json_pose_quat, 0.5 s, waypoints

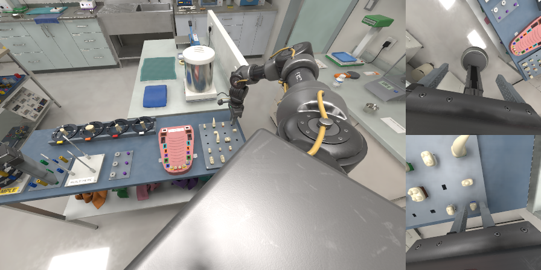R 410 -637 55, 0 0 -100, 79 -62 0, 29. L 371 112 463, 0 0 -100, 0 -100 0, 110. Base. Head -47 52. Camera 102 -56 717, 43 -45 -78, -73 -69 0
{"right": {"position": [0.410, -0.637, 0.055], "rotation": [0.001, -0.899, -0.438, 0.000], "gripper": 0.029}, "left": {"position": [0.371, 0.112, 0.463], "rotation": [0.000, 1.000, 0.001, 0.000], "gripper": 0.110}, "base": [0.000, 0.000, 0.000], "head": [-0.813, 0.901]}

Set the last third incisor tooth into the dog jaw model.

{"right": {"position": [0.409, -0.637, 0.037]}, "head": [-0.809, 0.901]}
